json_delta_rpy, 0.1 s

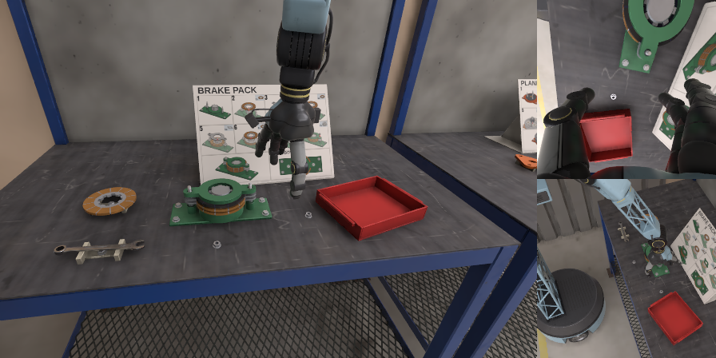R 581 -484 129, 10 2 -99, 99 10 10, 113, tips 0 -68 180, 30 101 173, 0 68 181, -30 101 173. Base. Camera -1 -283 447, 84 -24 -49, -25 -97 4

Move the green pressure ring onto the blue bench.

{"arm": {"grip": 0.99, "thumb": {"thumb_x": 0.0, "thumb_y": -2.3, "thumb_z": -1.0}, "index": {"index_x": 0.0, "index_y": -2.0, "index_z": 0.3}, "middle": {"middle_x": 0.0, "middle_y": 1.4, "middle_z": -0.5}}}
